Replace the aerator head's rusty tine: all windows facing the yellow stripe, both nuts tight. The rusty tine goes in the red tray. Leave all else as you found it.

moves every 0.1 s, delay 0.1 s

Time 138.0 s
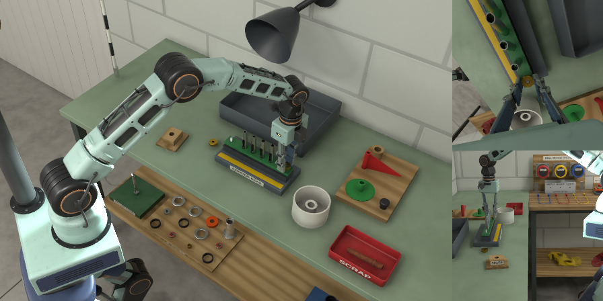C545 R543780515500600500578500562028e471672483

R500500498500553500500
R500499499499532500500
R500499499499511500500
hold
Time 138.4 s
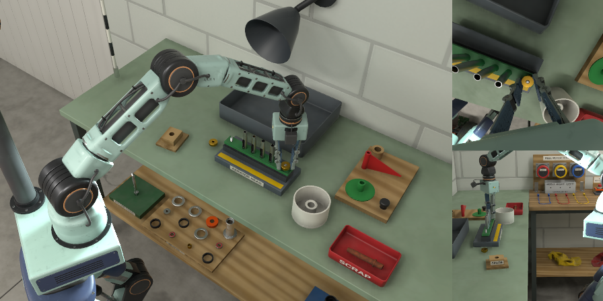C545 R543780515500600500600500497028e468673488

hold
R500499498500507500500
R500499498500515500500
R500499499500518500500
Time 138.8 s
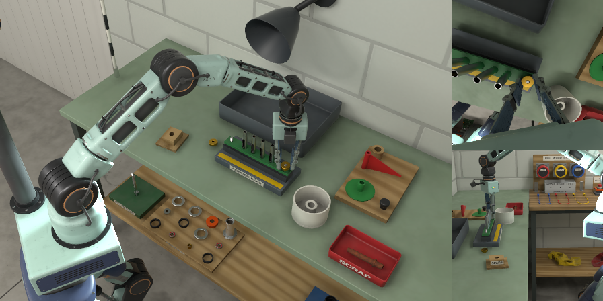C545 R543780515500600500600500490028e468673488

R500500499500518500500
R500500499499518500500
R500500499499518500500
R500500499500514500500
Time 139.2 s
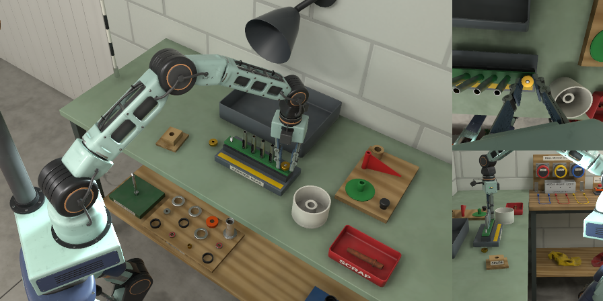C545 R543780515500600500593500464028e467674490

R500500499500510500500
R500500500500500500500
hold
hold
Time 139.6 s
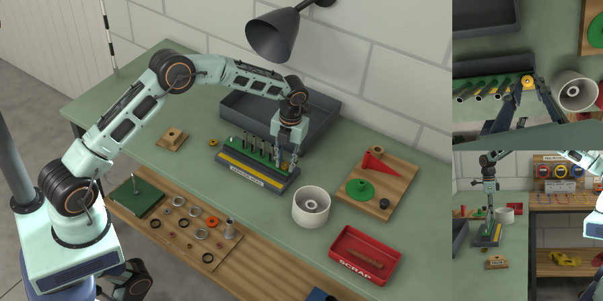C545 R543780515500600500588500453029e467674491

hold
hold
R500500500500508500490
R500500500500516500500
R500500500500520500500
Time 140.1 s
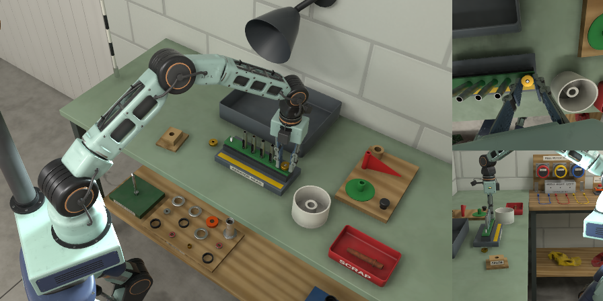C545 R543780515500600500587500451029e467674491

R500500500500519500510
R501500500500513499509
hold
hold
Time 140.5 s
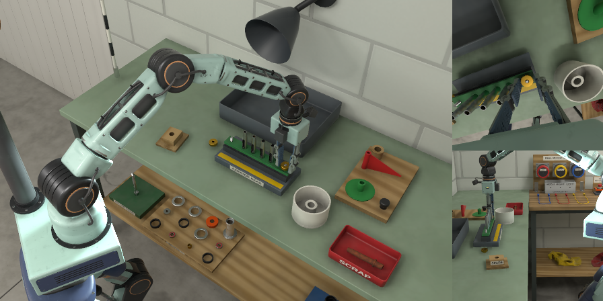C545 R543780514500600500573500432038e466675493

hold
hold
R499488500500498500500
R499474500500492500500
R500462500500475500500
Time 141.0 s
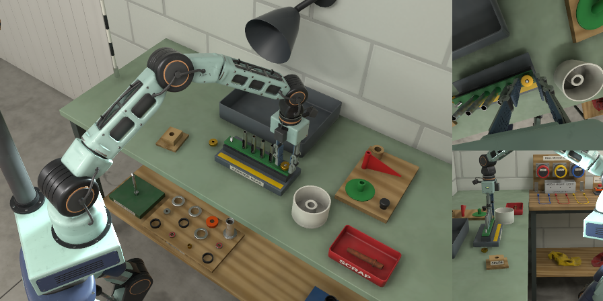C545 R543778515500600500573500432038e465674493

R499457501499459501500
R493460505499451501500
R484469512500447500506
R473484521500447500500
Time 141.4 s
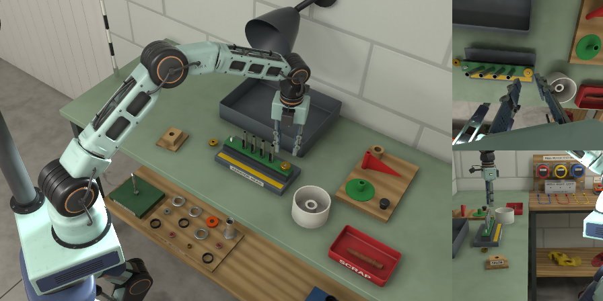C545 R541761516500600500598500480038e463666487

R463495528499447501500
R459500532499446501500
R458500532499446500500
R459500531500448500500
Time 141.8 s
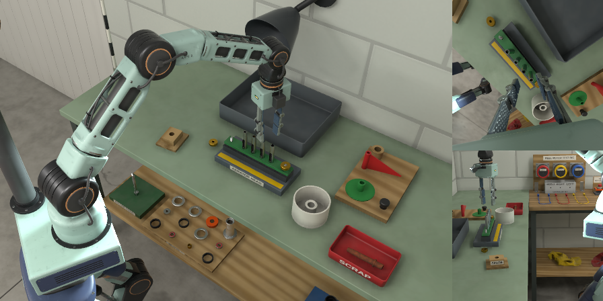C545 R527757527500600500582500558044e455658486

R458500531500447501500
R458500532500446501500
R459500531500447500500
R460501531500447500500
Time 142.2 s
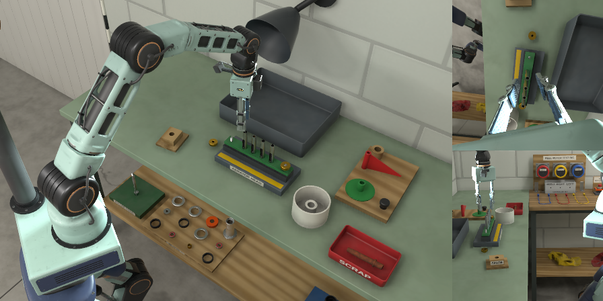C545 R509757541501600500514500599044e449654486

R461503530500446501500
R467509525499447501500
R473516520500447500500
R481524514500447500500
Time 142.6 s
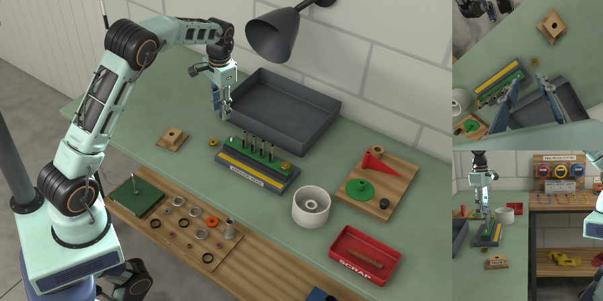C545 R492759553501600499438501578044e447654488

R488531509500447500500
R494538505500446501500
R498542501500446501500
R500541500500450500500
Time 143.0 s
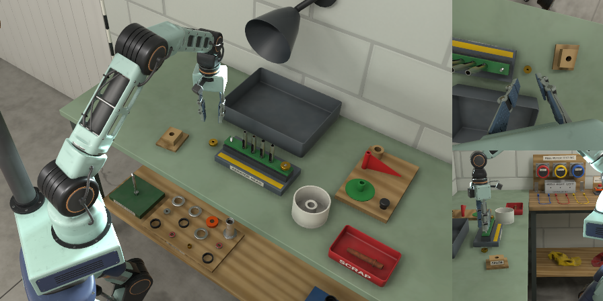C545 R486772558500600500400501508044e453659490

R500536500501455500500
R500528500501465500500
R501519499501476500500
R500509500500488499500
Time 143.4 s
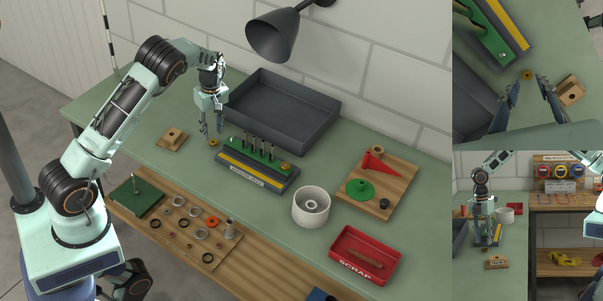C545 R486788558500600500417500444044e461668491

R500503500
R500500500500500500500
hold
R500500500
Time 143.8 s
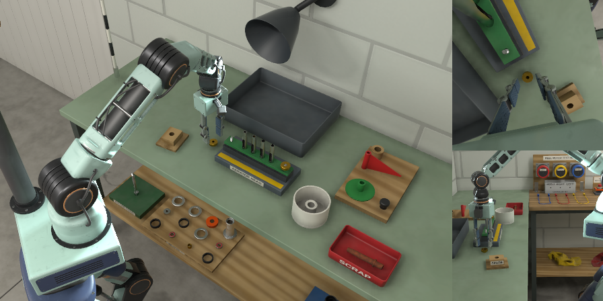C545 R486790558500600500423500436044e463669491

hold
hold
hold
R500507500
R500514500
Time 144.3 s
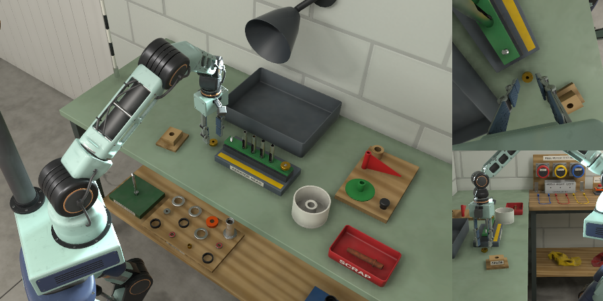C545 R486790558500600500423500436044e463669491

R500515500e506509502
R500511499
R500506499
hold
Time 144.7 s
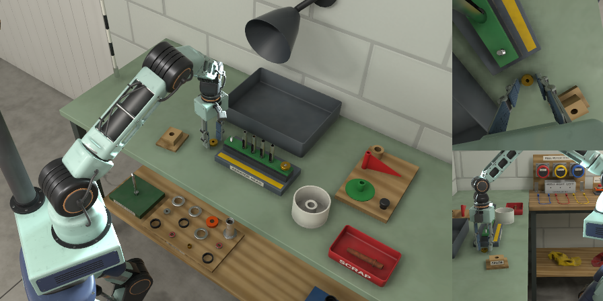C545 R486795558500600500423500436044e464673492

hold
R500499500500500500478
hold
hold
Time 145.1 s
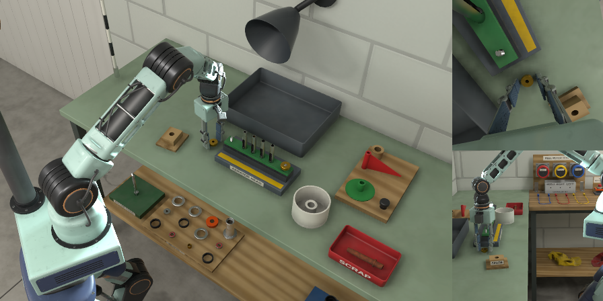C545 R486796558500600500423500436042e464673492

hold
hold
hold
hold
R500500500500500500504
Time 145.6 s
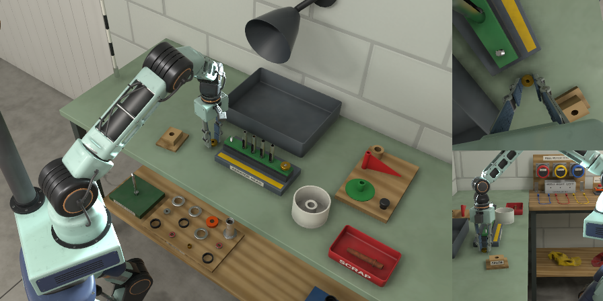C545 R486796558500600500423500436029e464673492

hold
hold
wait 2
R500491500500494500500
R500480500500485500500
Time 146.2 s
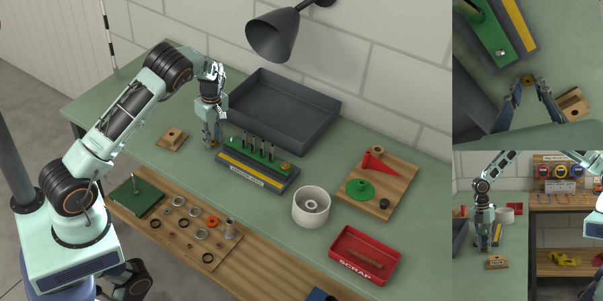C545 R486796558500600500423500436029e465673492

R500470500500473500500
R500464500500462500500
R502462499500455500500
R505463496500452500500
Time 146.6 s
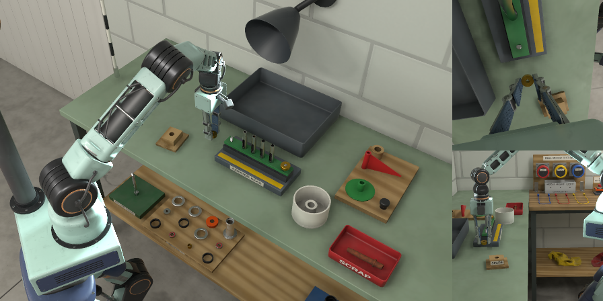C545 R486784558500600500453500412029e465668487

R512472491500452500500
R519481486500451500500
R527492480500451500500
R531498478500452500500
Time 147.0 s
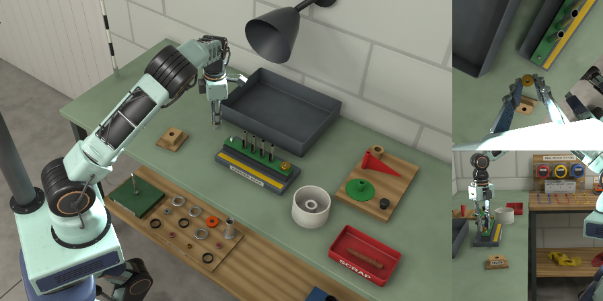C545 R491771554500600500525500403029e469666478

R525504482500454500500
R515509488500459499500
R506510495500469499500
R502507499500479500500
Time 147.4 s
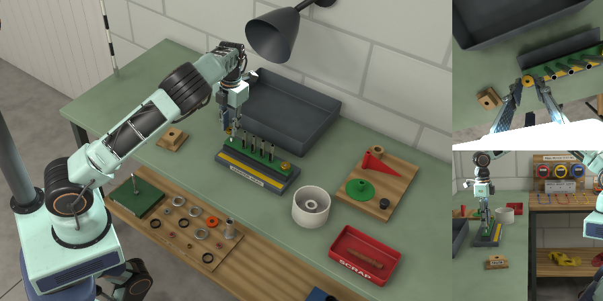C545 R501773547500600500580501440029e476671469

R500504500500489500500
hold
hold
hold
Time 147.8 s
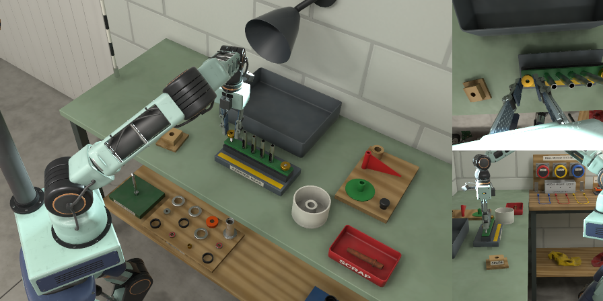C545 R502775546500600500590500457029e478673469

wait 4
R500501500
R501503500
R500504500
R500505500
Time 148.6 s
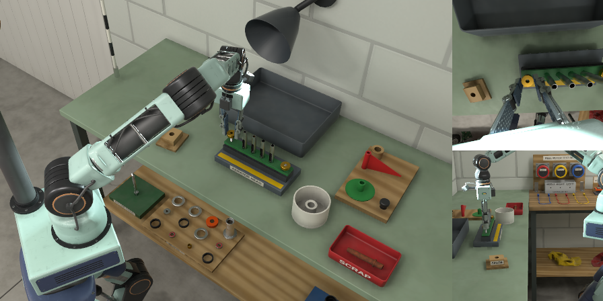C545 R502775546500600500590500457029e478673469

R500505500
R500505500
R500505500
R500505500
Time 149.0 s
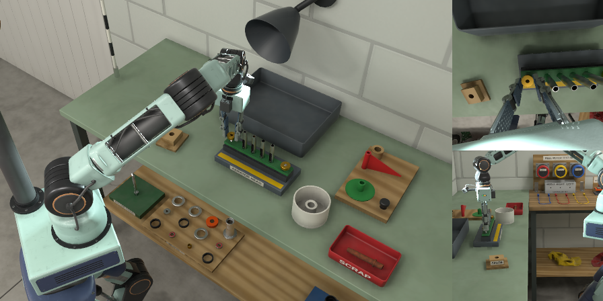C545 R502777546500600500590500457029e479674469

R500505500
R500504500
hold
R500500500
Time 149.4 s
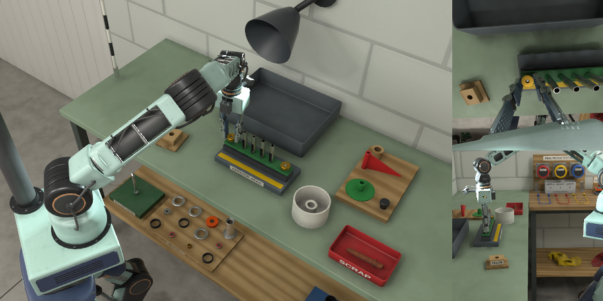C545 R502779546500600500590500457029e479674469

hold
hold
hold
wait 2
R500501500499525500500
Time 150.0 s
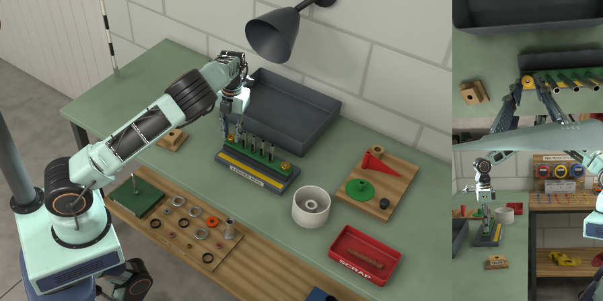C545 R502779546500600500590500457029e479674469

R500501501499549500500
R500501501500558500500
R500501501500559500500
R501501501500559500500
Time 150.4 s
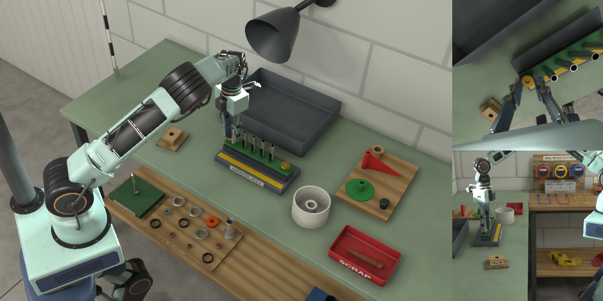C545 R502779546500600500551500414029e475671473

R501501501500558500500
R501501501500559500500
R501501501500559500500
R501501501500559500500
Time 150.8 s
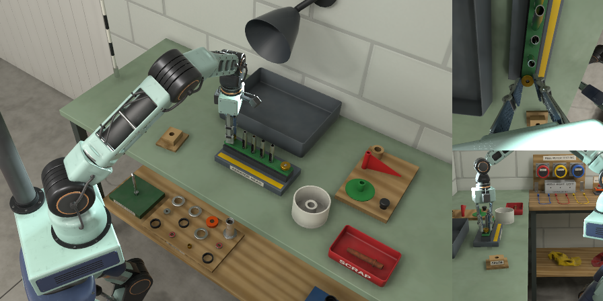C545 R502779546500600500465500406029e469666477

R501501501500559500500
R501501501500558500500
R501501501500558500500
R501501501500559500500
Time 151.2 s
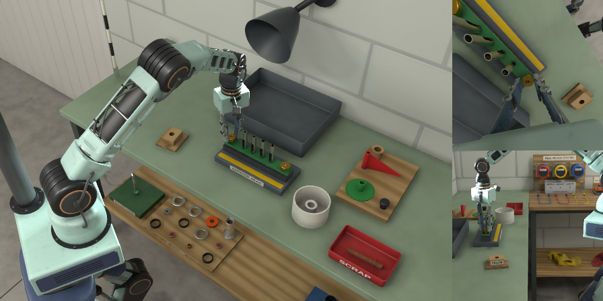C545 R502779546500600500405500468029e463663483

R501501500500559500500
R501501500500560501500
R501501500500559501500
R500501500500559500500
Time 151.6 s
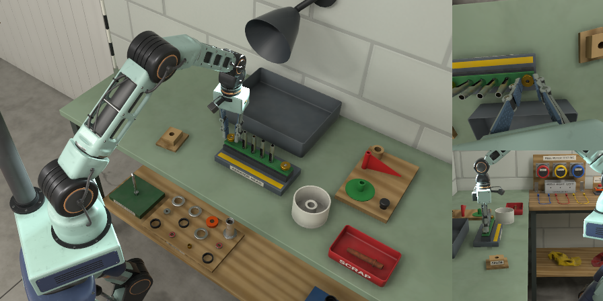C545 R502779546500600500416500554029e458662488

R500501500500558499500
R500501500500559500500
R500501500500559500500
R500501500500559500500
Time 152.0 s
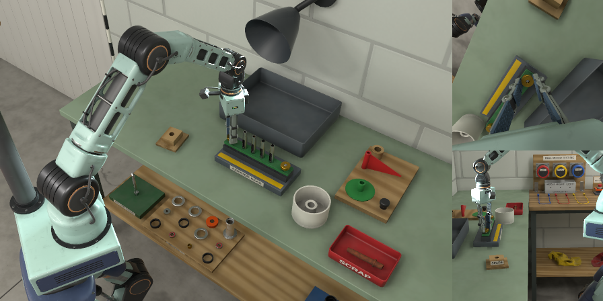C545 R502779546500600500489500599029e452661493

R500501500500559500500
R500501501500559500500
R499501501500558500500
R499501501500558500500
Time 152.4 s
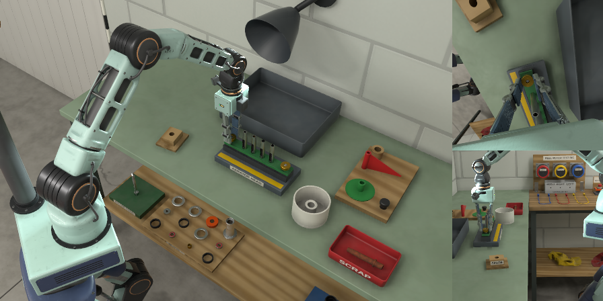C545 R502779546500600500571500570029e446662499

R499501501500558500500e489503510
R499501501500559500500
R499501501500559500500
R499501501500558500500
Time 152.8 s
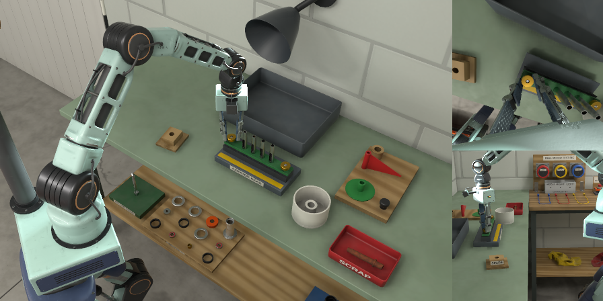C545 R502779546500600500599500489029e441663504

R499501502500555500510
R499501502500534500509
hold
hold
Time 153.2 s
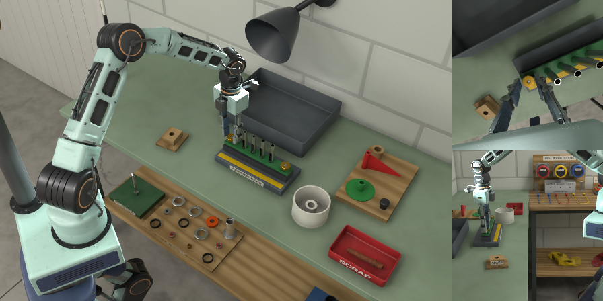C545 R502779547500600500566500425039e436666508

R501500499500500500500
hold
hold
hold
R500500499500475500500
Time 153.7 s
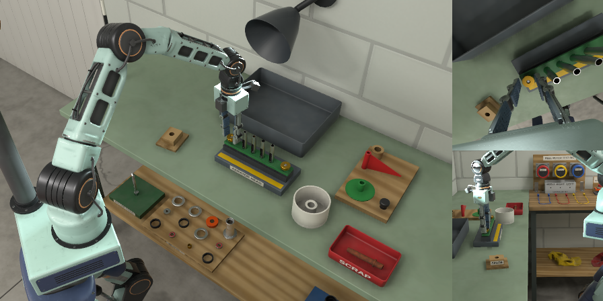C545 R502779546500600500565500424038e436666508

R501499498500450500500
R502499498500441499500
R501499500500441499500
R500500500499442500500
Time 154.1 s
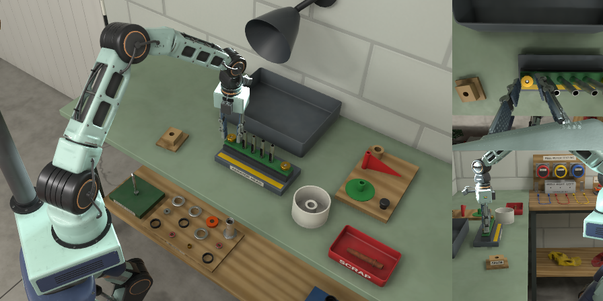C545 R502779546500600500596500473038e440664504

R500500500499441500500
R500500500500442500500
R500500500500441500500
R500500500500441500500
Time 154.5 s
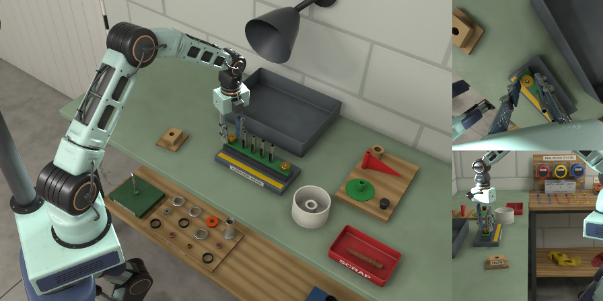C545 R502779546500600500581500558038e445662499

R500500500500442500500
R500500500499442500500
R500500500499441500500
R500500500500442501500
